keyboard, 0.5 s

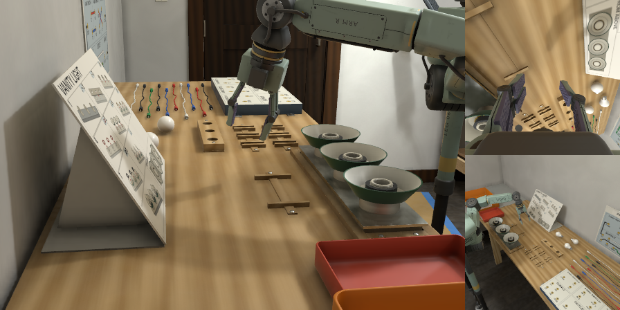R 36 276 1052, -20 95 24, -93 -26 25, 64. Base. Camera 1253, 0 31 95, 100 -1 0

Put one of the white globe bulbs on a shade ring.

> a102 f16 w84 i12 q23 l2
